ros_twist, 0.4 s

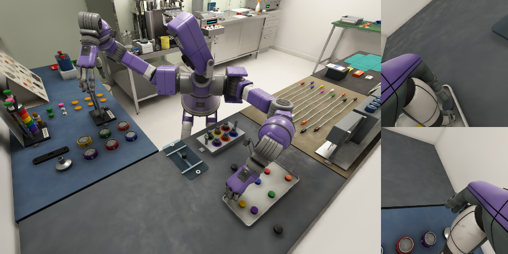R 402 -418 307, 0 0 -100, 100 0 0, 96, tips 15 -12 123, 21 106 124, 4 106 125, -13 107 122. L 683 138 19, 0 -1 -100, -63 77 -1, 7, tips 15 -31 124, 16 -62 125, 6 -44 74, -10 -40 66. Base. Camera 1085 0 672, -77 -5 -64, -7 100 1

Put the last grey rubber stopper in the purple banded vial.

right_twist: {linear: {x: 0.000, y: 0.000, z: 0.000}, angular: {x: 0.00, y: 0.00, z: 0.00}}
right_gripper: {position: 0.096}
right_thumb: {thumb_x: 0.000, thumb_y: 0.000, thumb_z: 0.000}
right_index: {index_x: 0.000, index_y: 0.000, index_z: 0.000}
right_middle: {middle_x: 0.000, middle_y: 0.000, middle_z: 0.000}
right_ring: {ring_x: 0.000, ring_y: 0.000, ring_z: 0.000}
left_twist: {linear: {x: -0.007, y: -0.003, z: 0.012}, angular: {x: 0.00, y: 0.00, z: 0.00}}
left_gripper: {position: 0.000}
left_thumb: {thumb_x: 0.002, thumb_y: -0.017, thumb_z: -0.004}
left_index: {index_x: 0.004, index_y: 0.016, index_z: -0.005}
left_middle: {middle_x: 0.001, middle_y: 0.000, middle_z: -0.012}
left_ring: {ring_x: 0.000, ring_y: 0.000, ring_z: -0.011}
cmd_vel: {linear: {x: 0.000, y: 0.000}, angular: {z: 0.000}}
